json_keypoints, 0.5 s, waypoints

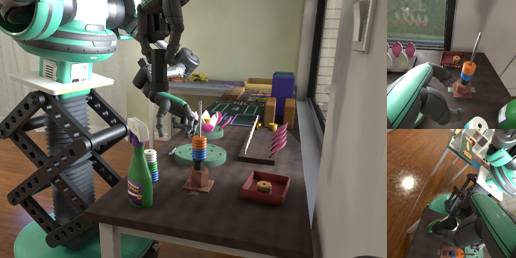R 522 -323 338, -1 -1 -100, -100 5 1, 10, tips 15 30 124, 16 64 126, 6 45 63, -10 43 56, -22 42 51. L 430 -79 121, 25 -63 -74, -94 -35 -2, 55, tips 15 -12 124, 24 -82 125, 6 -82 125, -10 -40 66, -21 -39 59. Base. Camera 800 -821 370, -38 88 -28, 92 40 2
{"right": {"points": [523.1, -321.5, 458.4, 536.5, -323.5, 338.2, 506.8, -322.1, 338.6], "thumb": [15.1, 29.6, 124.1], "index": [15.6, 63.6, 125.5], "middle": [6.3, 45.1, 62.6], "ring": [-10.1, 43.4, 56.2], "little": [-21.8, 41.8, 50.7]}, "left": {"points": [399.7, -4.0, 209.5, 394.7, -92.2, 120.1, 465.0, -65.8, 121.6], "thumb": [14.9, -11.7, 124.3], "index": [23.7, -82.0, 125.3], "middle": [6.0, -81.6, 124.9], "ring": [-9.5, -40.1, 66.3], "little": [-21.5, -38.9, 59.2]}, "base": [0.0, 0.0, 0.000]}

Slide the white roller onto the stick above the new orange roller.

{"right": {"points": [523.0, -321.3, 458.7, 531.6, -323.2, 338.6, 511.7, -322.2, 338.8], "thumb": [16.2, 39.9, 121.2], "index": [16.4, 53.4, 122.5], "middle": [6.0, 44.5, 62.7], "ring": [-10.2, 43.6, 56.1], "little": [-21.0, 41.0, 51.2]}, "left": {"points": [278.6, -11.8, 176.9, 312.0, -109.0, 104.5, 369.1, -60.1, 104.2], "thumb": [14.9, -12.0, 124.3], "index": [23.9, -82.3, 125.1], "ring": [-9.6, -39.8, 66.4], "little": [-21.3, -38.9, 59.3]}, "base": [0.1, 0.1, 0.000]}
